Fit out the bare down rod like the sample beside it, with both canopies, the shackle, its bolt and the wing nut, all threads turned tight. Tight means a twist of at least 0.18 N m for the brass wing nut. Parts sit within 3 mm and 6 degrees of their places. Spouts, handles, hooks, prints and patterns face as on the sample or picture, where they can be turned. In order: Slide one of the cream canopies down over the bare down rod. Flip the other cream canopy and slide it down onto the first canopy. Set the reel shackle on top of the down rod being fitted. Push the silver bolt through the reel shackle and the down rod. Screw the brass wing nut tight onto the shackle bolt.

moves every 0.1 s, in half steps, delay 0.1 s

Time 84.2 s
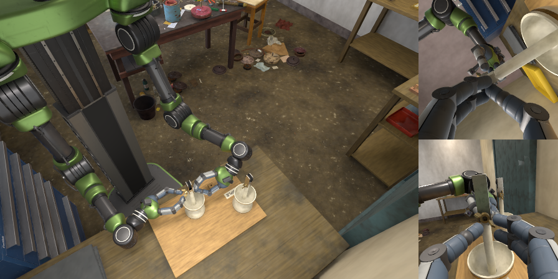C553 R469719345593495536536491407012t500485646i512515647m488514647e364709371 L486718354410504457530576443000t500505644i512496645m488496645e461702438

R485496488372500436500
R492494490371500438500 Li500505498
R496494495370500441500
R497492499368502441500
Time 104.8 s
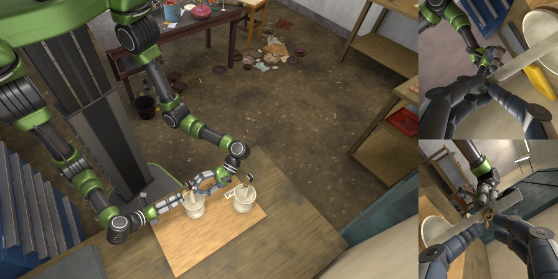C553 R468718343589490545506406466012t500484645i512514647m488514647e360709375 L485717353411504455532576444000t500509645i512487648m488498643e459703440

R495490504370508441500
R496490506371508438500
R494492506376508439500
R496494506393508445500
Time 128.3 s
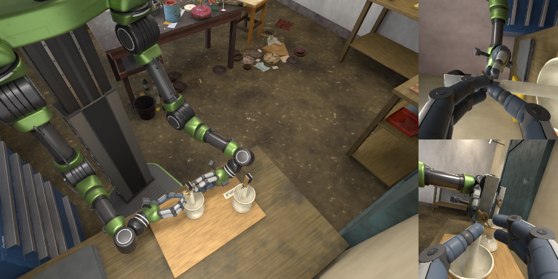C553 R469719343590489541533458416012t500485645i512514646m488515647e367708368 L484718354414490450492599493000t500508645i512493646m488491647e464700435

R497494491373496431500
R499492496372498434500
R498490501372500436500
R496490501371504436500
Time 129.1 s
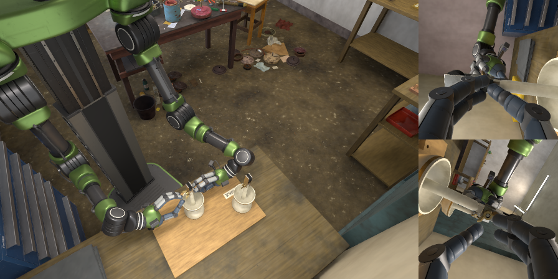C553 R469717342582496557463421548012t500485645i512514646m488515647e357709379 L484718354414490450492599493000t500508645i512493646m488491647e464700435

R496496506408506440500
R500498506421506448500
R513500512447506464500
R523500517477504485500
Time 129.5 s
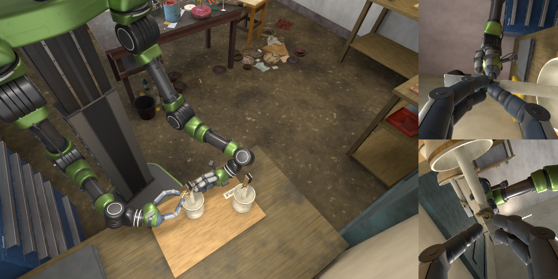C553 R469716343583497556445479581012t500485645i512514646m488515647e350708385 L484718354414490450492599493000t500508645i512493646m488491647e465700435

R521500518517500511500
R514500510547498530500
R508500504566498542500
R504502499584496555500
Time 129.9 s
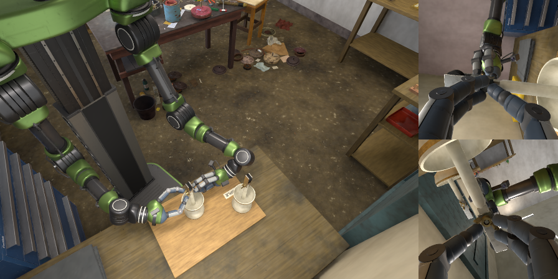C553 R473716346583496556447462576012t500485645i512514646m488515647e350708384 L484718354414490450492599493000t500508645i512493646m488491647e465700435

R502504495600494566500
R500506494613494572500
R501508496622492573500t500499500
R499508498624492572500
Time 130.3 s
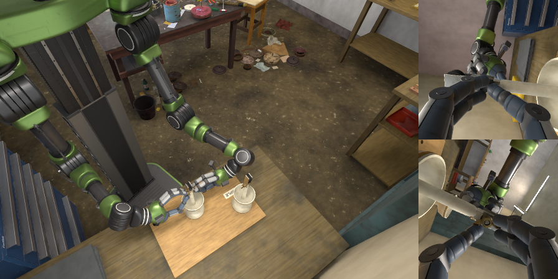C553 R473717345583493555476406525012t500485645i512514646m488515647e359709376 L484718354414490450492599493000t500508645i512493646m488491647e465700435

R498508501625494570500
R496506501625496570500
R493506505625498570500
R494504506625500570500
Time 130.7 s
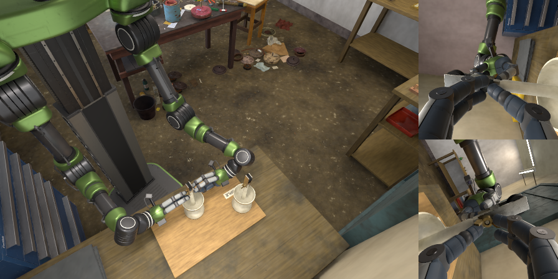C553 R474718345585489551513410459013t500484645i512514646m488515647e365708370 L484718354414490450492599493000t500508645i512493646m488491647e464700435

R492502507626502571500
R492502507622500573500
R492500507621498575500
R495498508619496576500
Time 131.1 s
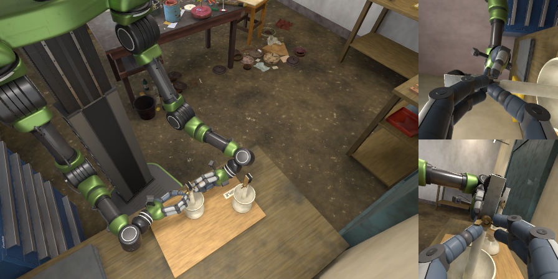C553 R473719346590493542539475411013t500484645i512514646m488515647e368708367 L484718354414490450492599493000t500508645i512493646m488491647e464700435

R495496508619496576500
R494496506591496558500i500500501
R495496504552496532500
Rt500501501
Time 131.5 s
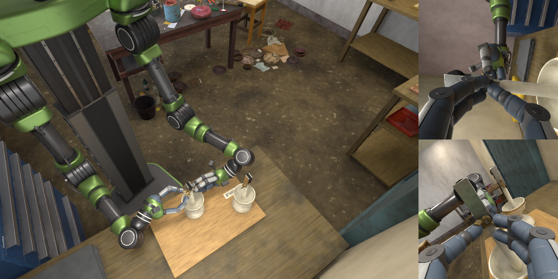C553 R472719347590505544536551422013t500484645i512515647m488515647e368708368 L484718354414490450492599493000t500508645i512493646m488491647e464700435

R498498501505500502500
hold
Ri500499499
R498500501497500499500t500500499
R494502496470502481500
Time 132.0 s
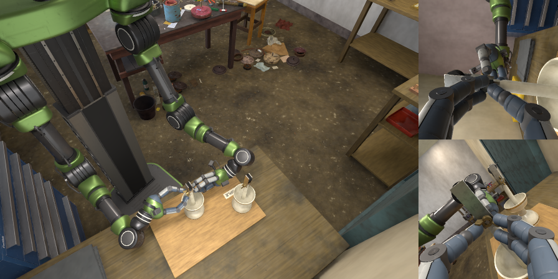C553 R472718347590505544535553423013t500485646i512515647m488515647e367708368 L484718354414490450492599493000t500508645i512493646m488491647e464700435

R490502489429506456500
R486502484398508435500
R482502481385508424500
R482502481380504422500
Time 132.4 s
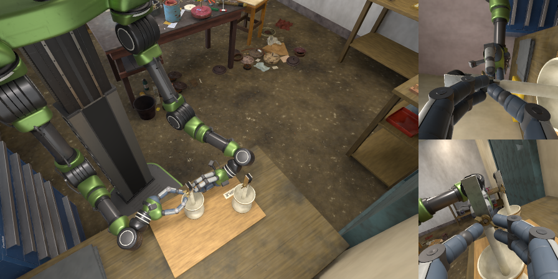C553 R471719345592499540540516410012t500485645i512514647m488515647e367708368 L484718354414490450492599493000t500508645i512493646m488491647e464700435

R485500482379498425500
R489496487376496428500
R495494491375496430500
R499492496371496432500
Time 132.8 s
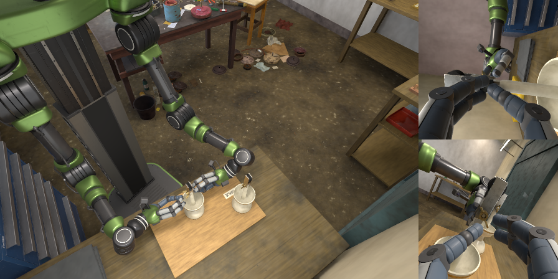C553 R469719342588486546523428435012t500485645i512514647m488515647e366708369 L484718354414490450492599493000t500508645i512493646m488491647e464700435

R499490498370500434500
R497490499371504436500
R494490502372506436500
R495490504376508432500
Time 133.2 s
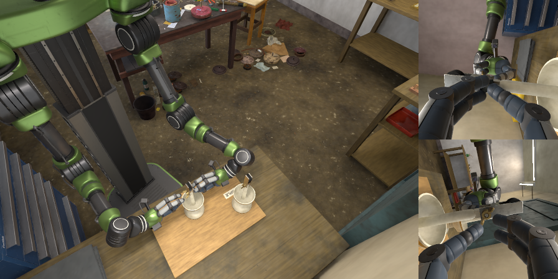C553 R469718341583491555490401498012t500485645i512514647m488515647e362709373 L484718354414490450492599493000t500508645i512493646m488491647e464700435

R494490506378508427500
R496494506389508429500
R495496504403508437500
R498498505416506443500
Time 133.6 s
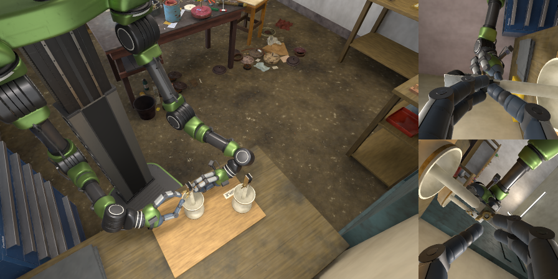C553 R469716342582496557451445568012t500485645i512514647m488515647e352708384 L484718354414490450492599493000t500508645i512493646m488491647e464700435

R508500510438506459500
R521500518
R524500519506502504500
R517500513539498526500
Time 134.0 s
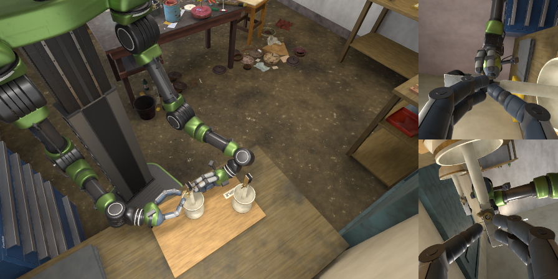C553 R470716344583497556445481581012t500485645i512514647m488515647e350708385 L484718354414490450492599493000t500508645i512493646m488491647e465700435

R508500504561498540500
R504502499578496551500
R502502495595496562500
R502506495611494571500
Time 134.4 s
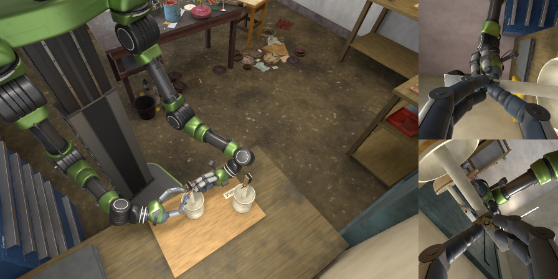C553 R473716346583496556451447569012t500485645i512514647m488515647e352708382 L484718354414490450492599493000t500508645i512493646m488491647e465700435

R502508495620494574500
R499508498624492572500
R497508499626492571500
R496506501625494570500
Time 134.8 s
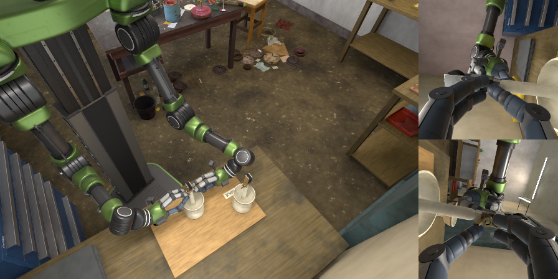C553 R474717345583492555483402511012t500485645i512514647m488515647e361709375 L484718354414490450492599493000t500508645i512493646m488491647e465700435

R495506504625496570500t500499501
R494504506625500570500
R493504509624502572500
R493502509622502573500
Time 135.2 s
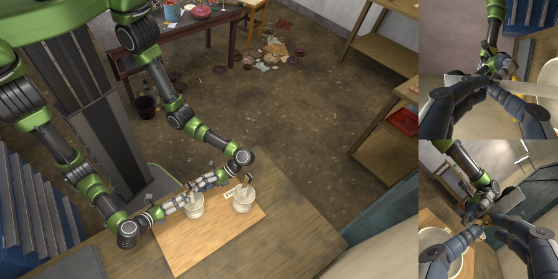C553 R473718345588489547528432432013t500484646i512514647m488515647e368708368 L484718354414490450492599493000t500508645i512493646m488491647e464700435

R493500509621500575500
R494496506621498575500
R494496506620496578500t500499500
R494494506602494565500
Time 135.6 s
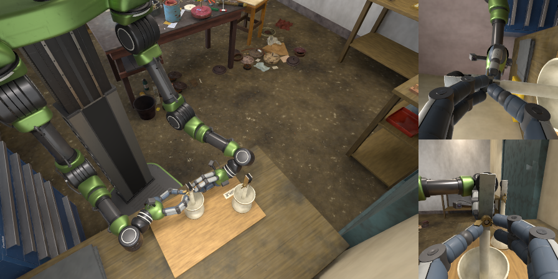C553 R473719346591499541541512410013t500484646i512515647m488515647e368708367 L484718354414490450492599493000t500508645i512492646m488491647e464700435

R496496506564496541500
R497498503530498517500t500499500
hold
hold
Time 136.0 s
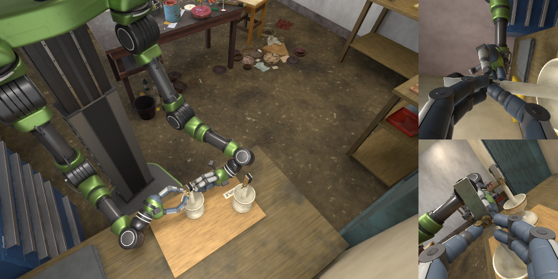C553 R472718347590505544536552422012t500485645i512515647m488515647e368708368 L484718354414490450492599493000t500507645i512493646m488491647e464700435

hold
R498500501519500512500
R498498501537500525500
R497498503550500533500i500498499 L495498498
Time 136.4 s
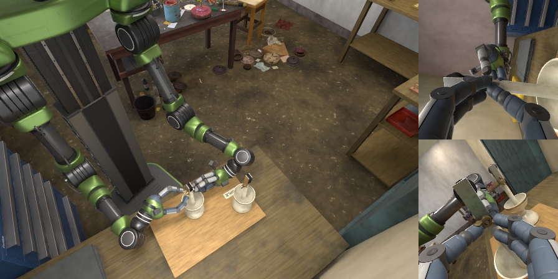C553 R472718347589506545534558426013t500485645i512515647m488515647e367708368 L484719354414490450492599493000t500507645i512495645m488491647e464700435

R497496503553498534500
R497496503555498535500
R496496501552498532500
R496498501538500522500
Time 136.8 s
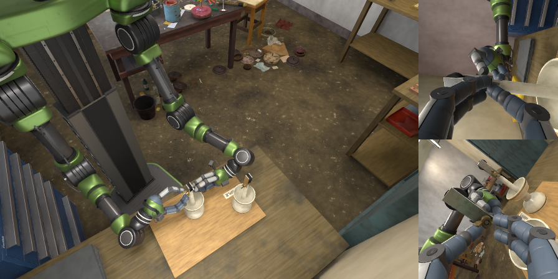C553 R472718347587509548521580445013t500484645i512515647m488515647e366708369 L484719354414490450492599493000t500507645i512495645m488491647e464700435

hold
R498500501508500505500
R498500501
hold
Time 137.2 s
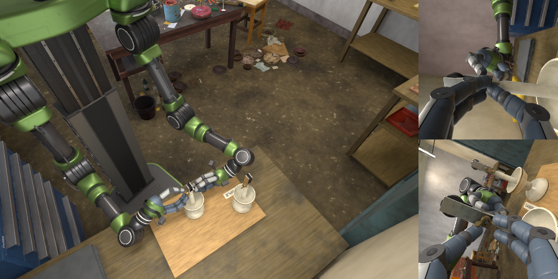C553 R472718347586510550513590458013t500484645i512515646m488515647e365708370 L484719354414490450492599493000t500507645i512495645m488491647e464700435

hold
R498500501497502497500
R496500501491502493500
R493500498483502489500
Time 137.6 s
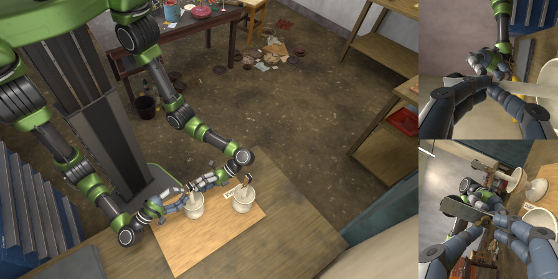C553 R472718347587510549514589456013t500484645i512514646m488515647e365708370 L484719354414490450492599493000t500507645i512495645m488491647e464700435

R487502492480500486500
R478502487483500487500
R472500482488500491500 L497498499
R472498482t500501500i500499500 L500498500
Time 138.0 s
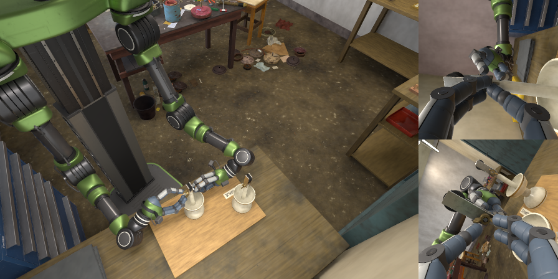C553 R470718346587509548521582447013t500483646i512514646m488515647e366708370 L484719354414490450492599493000t500507645i512495645m488491647e464700435

R478498487497500499500i500500501 L503498503
L508500505
R495500498i500501500 L513500508
L517500511
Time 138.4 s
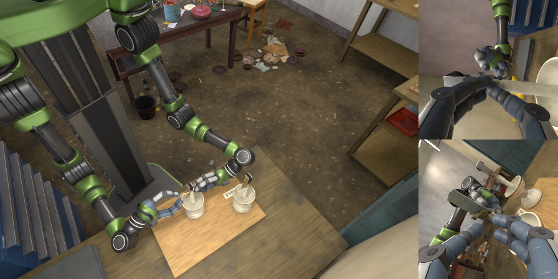C553 R467718343588509547521581446012t500484646i512514647m488515647e365708370 L485719354414490450492599493000t500507645i512495645m488491647e465700435

L517502513t500496498
L515502512i500501500
L510500509t500497499i500502499m500503499
Lt500496499i500503499
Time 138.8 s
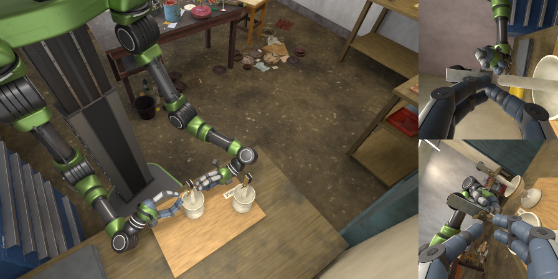C553 R467718343588509548521581446013t500484646i512515646m488515647e365708370 L489719356414490450492599493000t500505644i512495646m488494646e467699435

Lt500496498i500504498m500504498
Lt500495497i500505498m500504498
Lt500494497i500505498m500505498
Rt500498500i500502500m500502500 Li500505498
R493494498t500489500i500511500m500511500 L504494505500498500500t500500499i500500499m500499499
R487488492500502500500t500484500i500516500m500516500 L510488511500494500500t500514502i500487501m500487501
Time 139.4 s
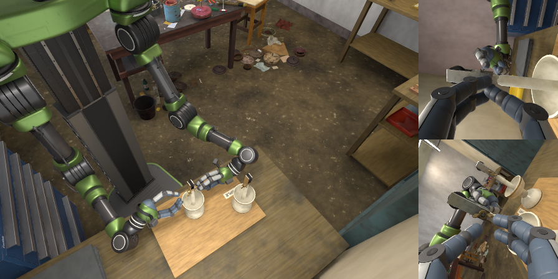C553 R467718343588509548521581446019t500481646i512517646m488517647e365708370 L489719356414490450492599494000t500504643i512496645m488495645e467699435

R473478484500506500500i500513500 L523478522500488500500t500524502i500476501m500480501
R459468474500510500500 L536468534500484500500t500525502i500476502m500477502
R447456466500512500500 L550458544500478500500
R438448459500512500500 L559450551500474500500m500491500
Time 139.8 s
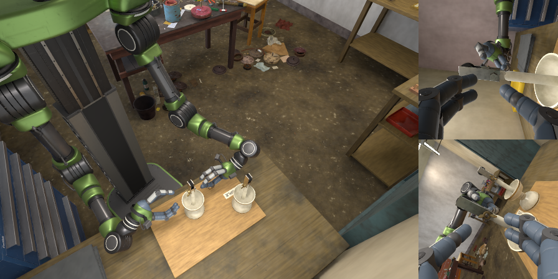C553 R462714339589509544519581445044t500469646i512530647m488530647e363709372 L494715360418490443493599493035t500527645i512474647m488475647e467700437

R438450459500512500500 L561450550500474500500
R443454461499512498500 L555454546498476501500
R456464471499510498500 L543464536498482501500
R469474479 L530474525500486500500
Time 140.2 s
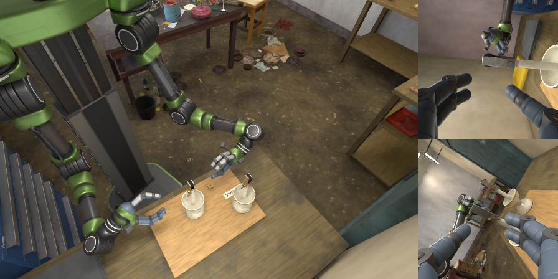C553 R452706332592509537515581443045t500468646i512530647m488531647e360709376 L505707368428490431494599492044t500531645i512470647m488470646e467701443

R481484490500504500500 L516484514
hold
hold
hold
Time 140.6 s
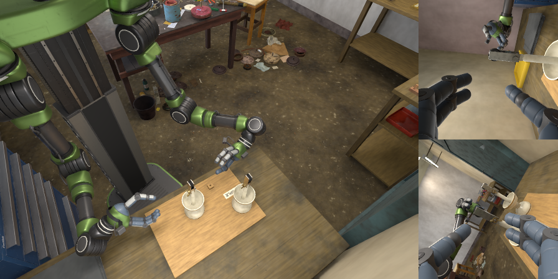C553 R449703330593509535513581443045t500468646i512530647m488531647e359709377 L508704371431490428494600492044t500531645i512470647m488470646e467701445

hold
hold
hold
hold
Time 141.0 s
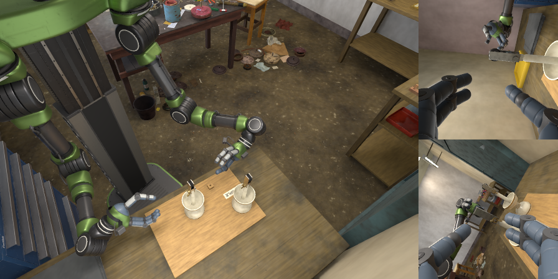C553 R449703330593509535513581443045t500468646i512530647m488531647e359709377 L508704371431490428494600492044t500531645i512470647m488470646e467701445

hold
hold
hold
hold
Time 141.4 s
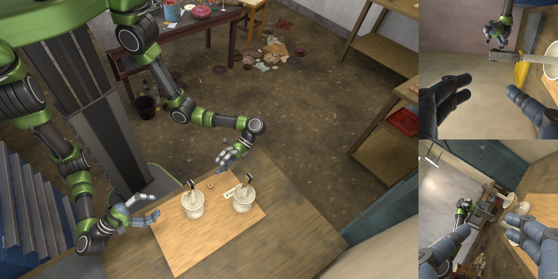C553 R449703330593509535514581443045t500468646i512530647m488531647e359709377 L508704371431490428494600492044t500531645i512470647m488470646e467701445

done
